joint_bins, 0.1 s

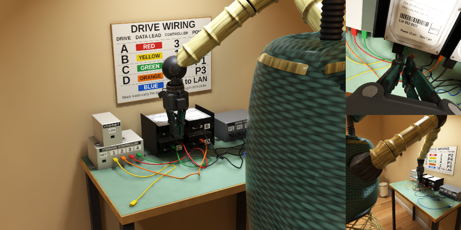R joints 128 17 38 105 -54 -51 63, 714 -43 111, -1 0 -100, -10 -99 0, 7. Torso joints 596. Base. Camera -494 692 619, 82 -49 -30, -52 -85 -3

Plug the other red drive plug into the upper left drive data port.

127 128 128 126 129 127 127 20 128 128 128 128
